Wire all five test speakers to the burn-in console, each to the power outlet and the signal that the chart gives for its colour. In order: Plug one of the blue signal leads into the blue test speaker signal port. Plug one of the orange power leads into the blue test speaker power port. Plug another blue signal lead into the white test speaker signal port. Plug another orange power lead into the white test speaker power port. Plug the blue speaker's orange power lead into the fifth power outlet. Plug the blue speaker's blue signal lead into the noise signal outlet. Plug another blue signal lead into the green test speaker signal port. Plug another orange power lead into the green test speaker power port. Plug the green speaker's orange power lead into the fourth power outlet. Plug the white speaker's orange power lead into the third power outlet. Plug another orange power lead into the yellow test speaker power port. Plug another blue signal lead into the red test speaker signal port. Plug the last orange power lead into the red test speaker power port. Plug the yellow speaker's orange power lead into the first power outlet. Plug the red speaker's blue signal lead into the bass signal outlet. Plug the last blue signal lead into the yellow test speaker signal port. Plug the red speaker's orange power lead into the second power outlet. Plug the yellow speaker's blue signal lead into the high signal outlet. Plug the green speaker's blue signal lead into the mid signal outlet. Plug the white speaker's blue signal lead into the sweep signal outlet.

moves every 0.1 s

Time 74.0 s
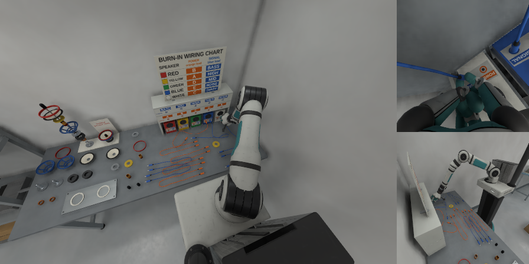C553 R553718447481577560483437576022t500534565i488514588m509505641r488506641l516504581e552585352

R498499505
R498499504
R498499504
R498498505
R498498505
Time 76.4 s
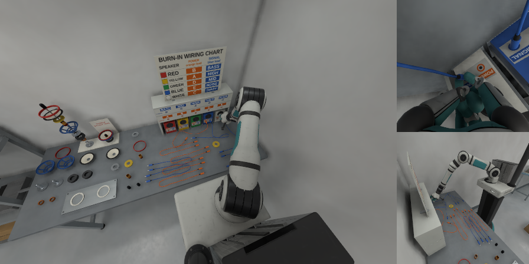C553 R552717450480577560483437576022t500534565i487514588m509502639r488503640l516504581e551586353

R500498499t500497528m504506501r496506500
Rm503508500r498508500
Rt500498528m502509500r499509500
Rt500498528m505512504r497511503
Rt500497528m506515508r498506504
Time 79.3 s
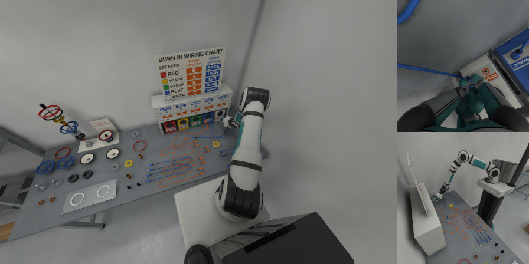C553 R555719444479572566478430568035t500534565i487514588m517518644r489515646l516504581e555586352

hold
Rt500498530
R500499499
hold
R501500499t500497529
R501501499
R501502500
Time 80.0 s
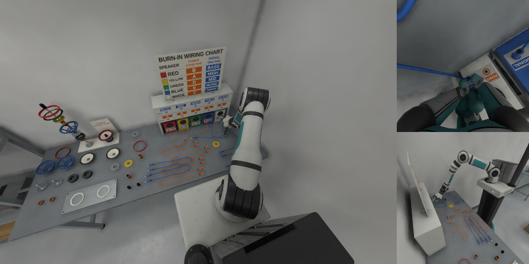C553 R555720444479572566478430568036t500535566i487514588m517518644r489515646l516504581e555587352

R501502500
hold
R501499499
hold
hold
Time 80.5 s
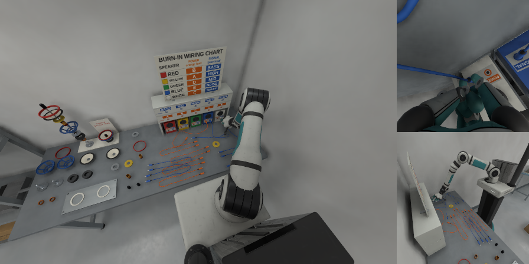C553 R556720444479572566478430568036t500534565i487514588m517518644r489515646l516504581e555587353

Rm492496501r505493500
Rm491497501r506491497
Rm488498500r507491496
Rm487499500r509489493
Rm486500499r510490493
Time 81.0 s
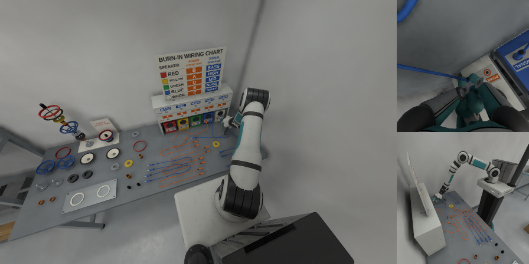C553 R555720444479572566478430568028t500535566i487514588m513516647r493507645l516504581e555587353

Rm485500499r511491493
Rm484501499
Rm484500498r510493493
Rm483500497
hold
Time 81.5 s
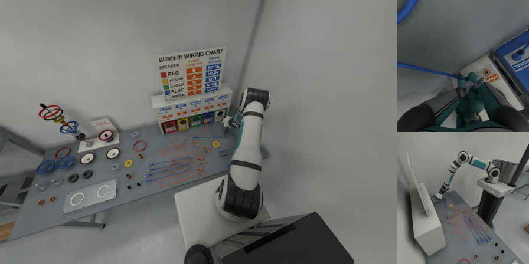C553 R555720444478572566478430568025t500535566i487514588m512514650r493505645l516504581e555587353

hold
R501499501
R501497504
R501496506
R500495508
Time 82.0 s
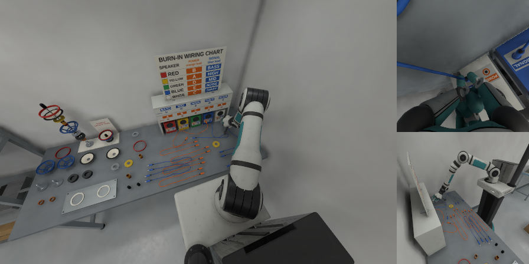C553 R555720445478572566478430568022t500534565i487514588m512511649r493502644l516504581e555587353

R500495509
R500495510
R500496509
R500496508
R500495507
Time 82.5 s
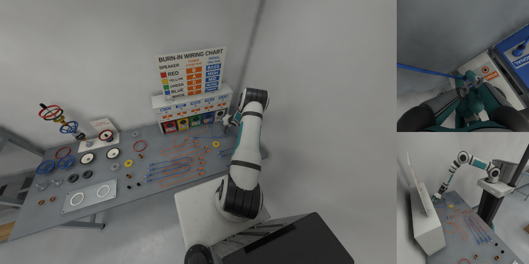C553 R554719447478572566477431568021t500535566i487514588m512505647r494496640l516504581e554587354

hold
hold
hold
R502497503
R502497501
R503498498
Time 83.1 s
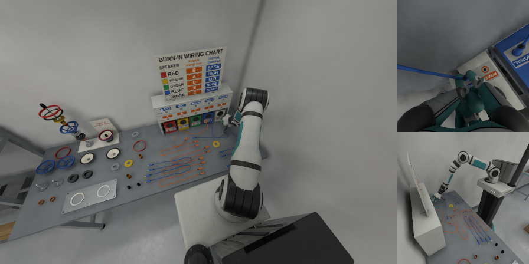C553 R554718447478572566477431568021t500535566i487514588m512506647r494496640l516504581e554587353

R504499496
R504499495
R503499495
R503498497
hold
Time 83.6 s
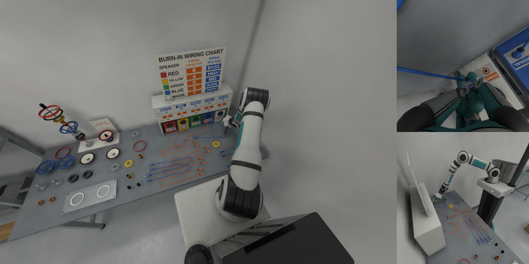C553 R555719445478572566477431568022t500534565i487514588m513513650r495501642l516504581e555587352

hold
Rt500498528m502506500r495507502
Rm505507500r495507501
Rt500497528r495507501
Rm503508500r495507500
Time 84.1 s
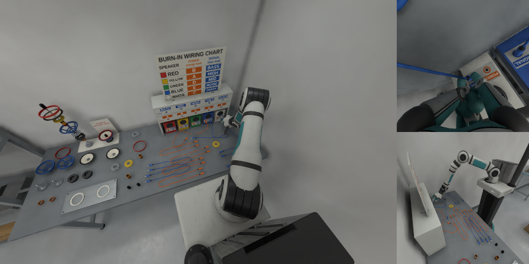C553 R556719445479572566478430568033t500535566i487514588m518518650r491507643l516504581e555586352

Rm501509500r495507500
R500499499m499507501r495507500
Rt500496528m497502501r494509501
Rm498497500r494509502
Rm499495499r496507502
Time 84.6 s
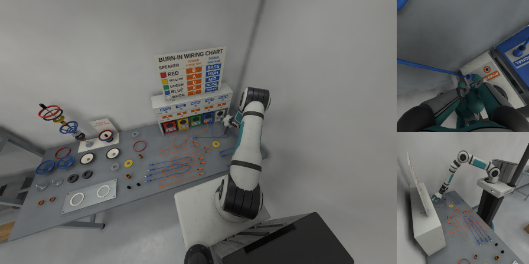C553 R556719445479572566478430568043t500534565i487514588m517524651r483519644l516504581e555586352

Rm498492497r498504502
Rt500498529m498490495
Rm497490495
Rm496492496
R500496499m495497498
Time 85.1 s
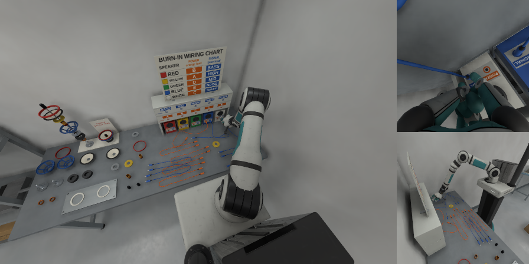C553 R556719445479572566478430568041t500535566i487514588m517515647r482521646l516504581e555586352

R500492499m495502501
R500490499t500496528m495508503
R500491499m496511504
Rm502507502r501501500
Rm505502499
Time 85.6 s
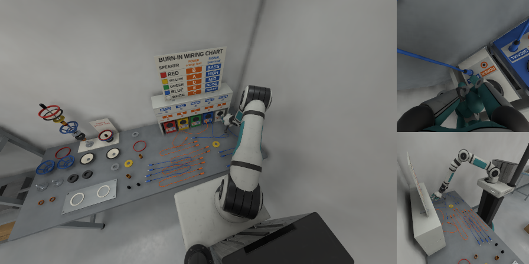C553 R556715445479572566478430568043t500534565i487514588m512524650r482522646l516504581e555584351

Rm506501499r501501501
R500498499m504501498r501501501
Rm495492498r506494501
hold
Rr506493500
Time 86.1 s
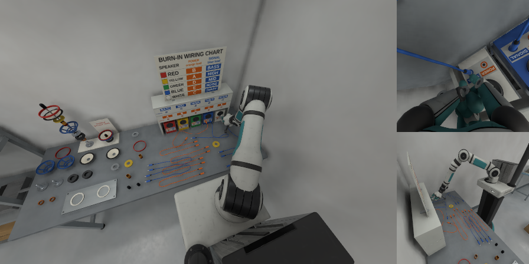C553 R556715445479572566478430568036t500535566i487514587m512517647r487518647l516504581e555584351

hold
hold
Rt500496529
Rt500497529
hold
Rt500498529
hold
Rt500497529
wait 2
R499502497
R499505494
R499507492
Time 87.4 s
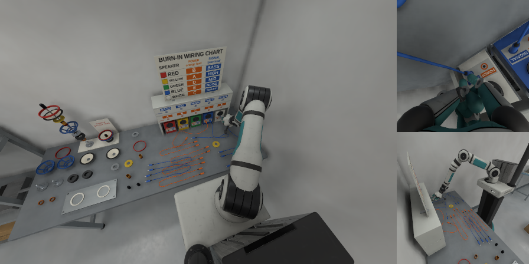C553 R556717444479572566478430568031t500534565i487514588m510515647r489515647l516504581e555584351

R499507493
R499506496
R499505499m500498499
R499502503m499497498
R499499504m500498498
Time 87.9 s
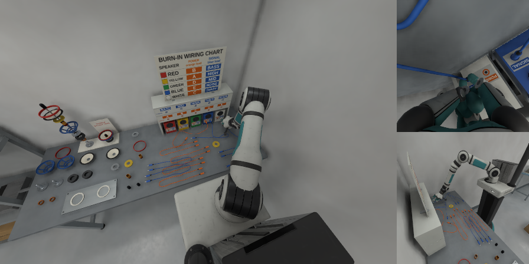C553 R555720443479572566478430568032t500535566i487514587m511514646r489515647l516504581e555586352

R499498503m499500499
Rm498503501
Rm497507502r500501500
Rm496510504r500502500
Rm490497499r506494499
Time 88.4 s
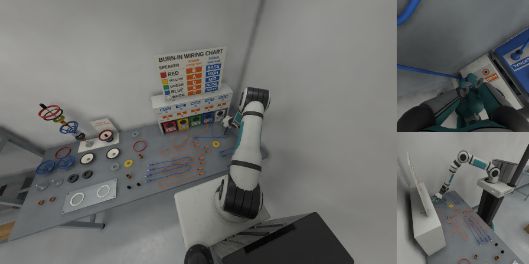C553 R555720444479572566478430568030t500534565i487514588m510512646r488515647l516504581e555586353

Rm490497499r508491497
Rm489498499
Rm488498498
Rm487498497r506497497
Rr507497497
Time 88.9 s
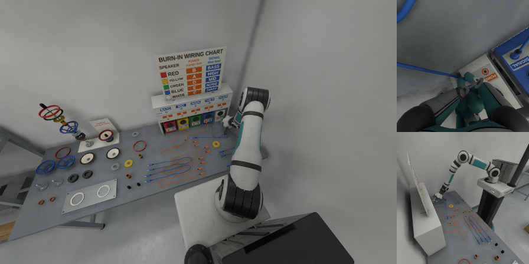C553 R555719444479572566478430568023t500535566i487514587m507507646r489509647l516504581e555586353

Rm488500497
hold
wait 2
R500499502
R499498505
R498497507
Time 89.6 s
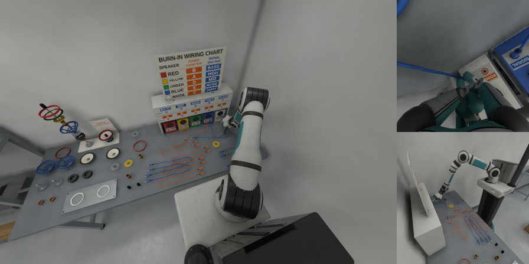C553 R554719445479572566478430568021t500535566i487514587m506504645r489506646l516504581e554586353

R498496509
R497496510
R497496511
R497496510m491510502r507507501
R498496510m492513503r506510503
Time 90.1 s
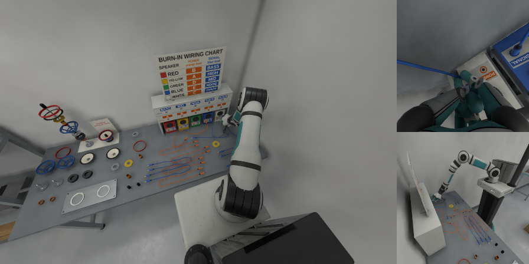C553 R553718447479572566478431569019t500534565i487514587m505496641r488498642l516504581e553587354

R498496509m493515505
R498496509m490512502r508508502
hold
hold
hold
hold
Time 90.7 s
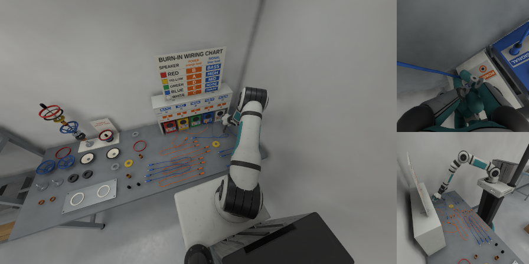C553 R553718448479572566478431569020t500535565i487514588m506495640r488497641l516504581e553586354

R498497507
R498496507
R497495507
R497495506
hold
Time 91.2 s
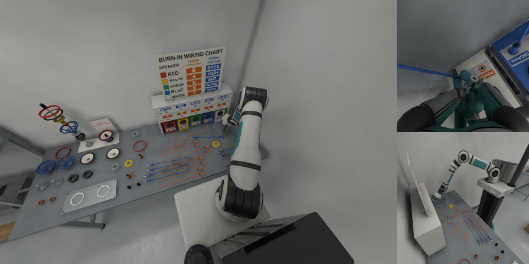C553 R553717447479572566478431569020t500534565i487514588m505495640r488497641l516504581e553586353

hold
R498495507
R497495507
R497494508
R497493508
R497493508
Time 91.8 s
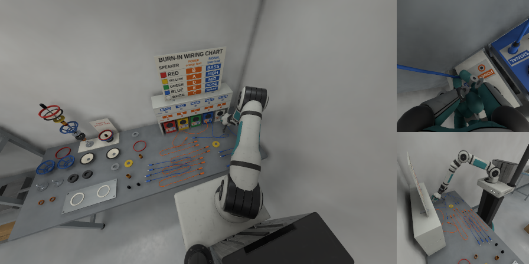C553 R553717448479573566478431569020t500534565i487514588m505494640r488496641l516504581e553586353

R497493508
R497493508
hold
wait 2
R498495508
R498496508
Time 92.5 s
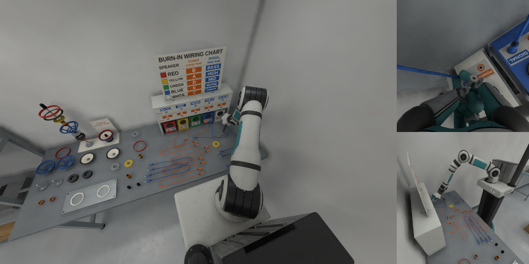C553 R552717448479573565478431569021t500534565i487514588m505493639r487495641l516504581e552585353

R498497507
R497498507
hold
R498498508
hold
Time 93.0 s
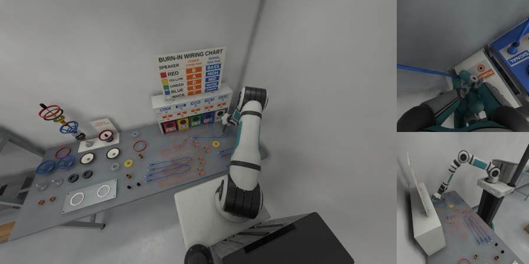C553 R552717448479572566478431569020t500534565i487514588m505494640r487496641l516504581e552586354

R498497506
hold
hold
R499497503
R500498501
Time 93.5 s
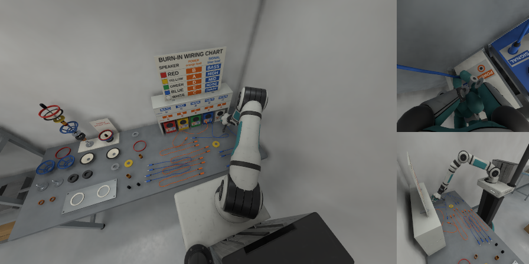C553 R552717448479572566478431569020t500534565i487514588m505496641r487498642l516504581e552586353

R501498498
R502499495
R502499495t500498528
R502499495t500497528m490504498r510502498
Rm489501497r510499497
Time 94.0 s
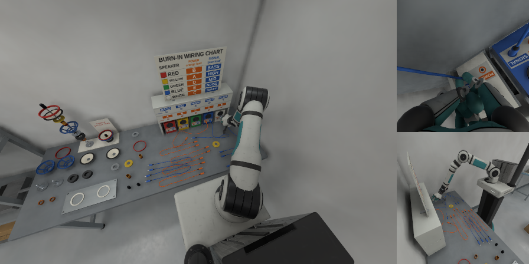C553 R553718445479572566478430568021t500536566i487514587m505505645r487505646l516504580e554585352

Rm489499495r510497496
Rt500496528m489498495
hold
Rm505507501r495507500
Rt500498529
hold
Rt500497528m504507500r495507500
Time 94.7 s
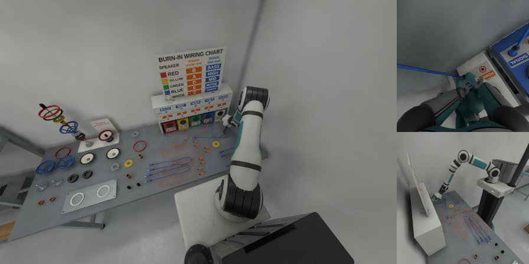C553 R554717445479572566478430568029t500535566i487514587m509510646r484511646l516504580e554585352

Rm504508500r495507500
Rm504507500r495507500
Rt500496528m505508500r499507501
Rt500496528m505507501r502506501
Rr504504501
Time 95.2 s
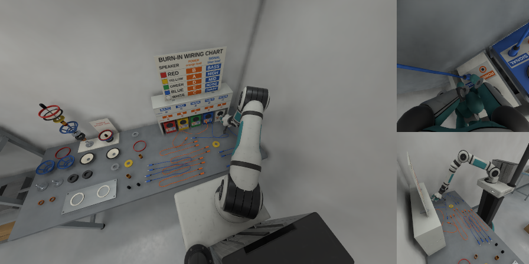C553 R554718445479572566478430568042t500534565i487514587m515519646r480520646l516504580e554585352

hold
Rt500498529
Rm500501500r501501500
hold
R500499498
R500498497
R501496495t500496528
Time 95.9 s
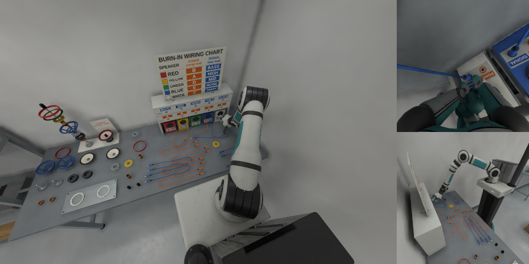C553 R554718445479572566478430568046t500536566i487514587m517523646r483523647l516504580e554585352

R502492492
R503487487
R503482479500502501500
R501480471499504503500
R495482463498510506500
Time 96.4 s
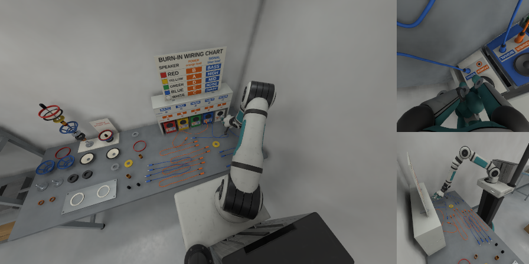C553 R555711436479572567481430569045t500535565i487514587m517523646r483523647l516504580e554576348

R487486456497516508500
R478491453496521509500
R472495453495525510500
R469498453495525508500
R470499454495523505500
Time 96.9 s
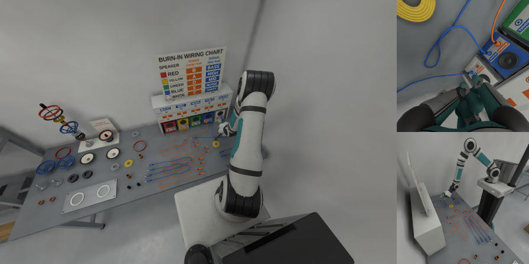C553 R544707412494574567520436574045t500535566i487514587m517523646r483523647l516504580e543562341

R470499454495522503500
R470499453495521501500
R470499453495520499500t500498529
R470499453496519497500
R470499453496518495500
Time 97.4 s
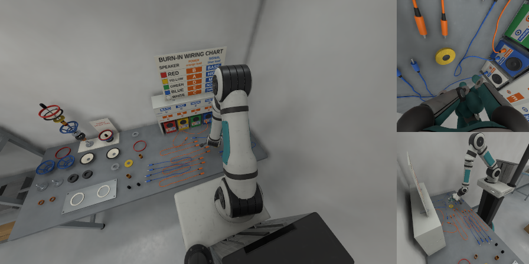C553 R529706388517579558547441566045t500535565i487514587m517523646r483523647l516504580e521556335

R471500453497516495500
R471501454497516495500
R471503454497516494500t500496528
R470506455498517494500
R471510456498518495500
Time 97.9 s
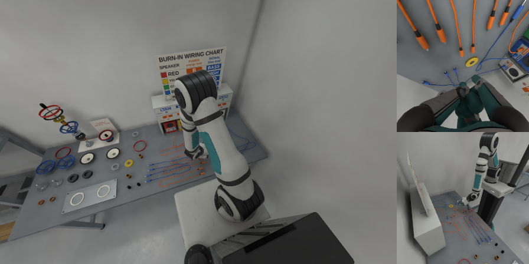C553 R514708363541579546559439552045t500535565i487514587m517523646r483523647l516504580e495557325

R472514456498520496500
R473516459498522497500t500498529
R475516463498523498500
R480513471498521500500
R487509481498516501500
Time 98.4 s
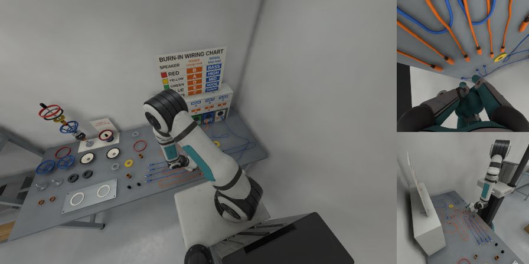C553 R501715342559577525571436529045t500535566i487514587m517523646r483523647l516504580e477566317

R493506490499510501500
hold
R500500499
Rt500496528
Rt500497528
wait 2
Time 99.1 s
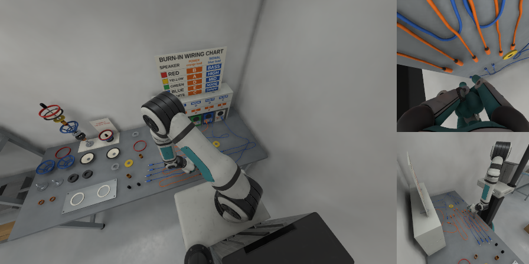C553 R499716339560578519574437524045t500535565i487514587m517523646r483523647l516504580e475567317

R502500501
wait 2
Rt500496528
Rt500496528
R501500499
R500504498
R499510497t500498529
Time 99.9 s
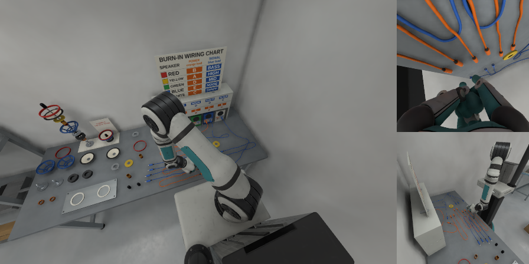C553 R499717339560578519574437524045t500534565i487514587m517523646r483523647l516504580e474568317

R498517495
R498521495
R499520496
R500516498
R500510499t500496528
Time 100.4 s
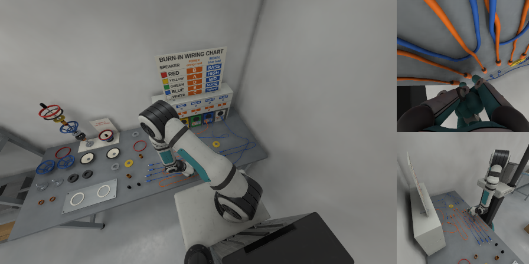C553 R498727337560577519574437524046t500536566i487514587m517523646r483523647l516504580e469577319

R501505499
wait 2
Rt500498529
hold
Rm495493501r505493500
Rm494492499r506492500
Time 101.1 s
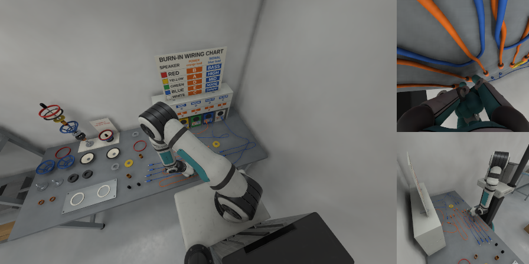C553 R498729337560578519574437524044t500535566i487514587m516522647r484523647l516504580e469579319

Rm493490497r507490497
Rm491488494r509488494
Rm491487492r509486492
Rt500496528m490487492
Rt500497528m489488491
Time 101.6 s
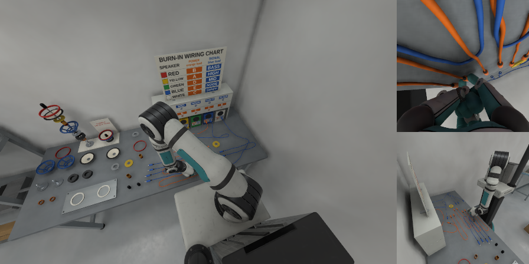C553 R498728337561577519573436523030t500535565i487514587m511513644r489514645l516504580e468578319

Rm488489490
Rm487490490r508492494
Rm488491491
Rm488492492
Rm489493493
Rt500496528
Rt500496528
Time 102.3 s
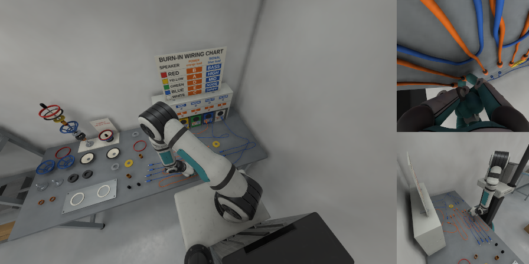C553 R498728337561577519573436523028t500534565i487514587m510510643r488513645l516504580e468578319

Rr508492494
R500501500
R500498500t500498529r509491494
R500490500m489494494r509492494
R502482500500498501500m490497495r510495495
R505471503500493501500r510499497
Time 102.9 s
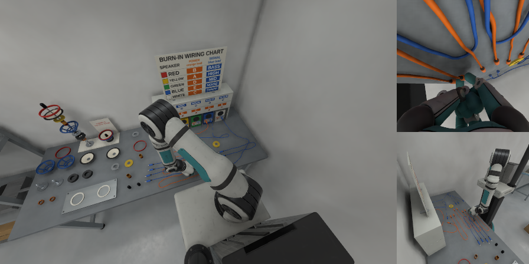C553 R498724337560578520574437524024t500535566i487514587m509506641r487507643l516504580e471574318

R508463508501487502500m490498495r510500497
R512459515503481503500m490497495
R516460521504476504500
R520468528504477505500
R522478534503481506500
